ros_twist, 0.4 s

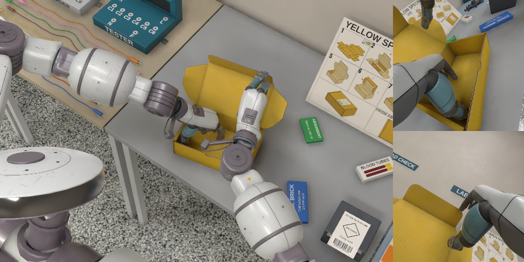R 809 -65 222, 83 20 -51, 50 12 86, 57, tips 21 5 153, 21 110 155, 9 54 93. L 686 41 24, -1 -1 -100, -76 65 0, 58, tips 21 -4 153, 21 -111 155, 9 -54 93. Base. Camera -56 -478 1483, 44 32 -84, 59 -81 0

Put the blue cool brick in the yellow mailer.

right_twist: {linear: {x: -0.121, y: -0.034, z: 0.130}, angular: {x: -0.17, y: 0.73, z: -0.01}}
right_gripper: {position: 0.056}
right_thumb: {thumb_x: 0.000, thumb_y: 0.000, thumb_z: 0.000}
right_index: {index_x: 0.000, index_y: 0.000, index_z: 0.000}
right_middle: {middle_x: 0.000, middle_y: 0.000, middle_z: 0.000}
left_twist: {linear: {x: 0.000, y: 0.000, z: 0.000}, angular: {x: 0.00, y: 0.00, z: 0.00}}
left_gripper: {position: 0.058}
left_thumb: {thumb_x: -0.001, thumb_y: -0.003, thumb_z: 0.000}
left_index: {index_x: 0.000, index_y: 0.000, index_z: 0.000}
left_middle: {middle_x: 0.000, middle_y: 0.000, middle_z: 0.000}
cmd_vel: {linear: {x: 0.000, y: 0.000}, angular: {z: 0.000}}
